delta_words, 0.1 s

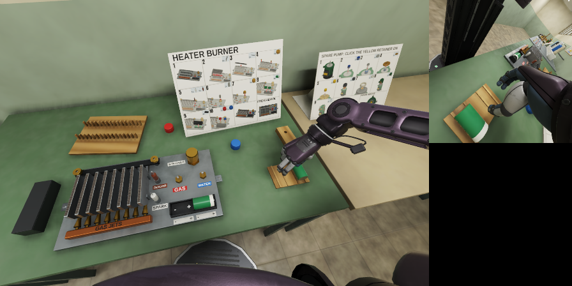R 234 460 244, 0 100 -1, -90 0 -43, 43, tips 12 11 104, 20 67 106, 5 67 105, -8 34 56, -18 33 50. Base. Camera 532, 0 81 59, 100 0 0

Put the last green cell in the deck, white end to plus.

R right 38 down 1 away 14 cw 10 close 1t500500500i500500500m500500500r500500500l501500499 B500500500
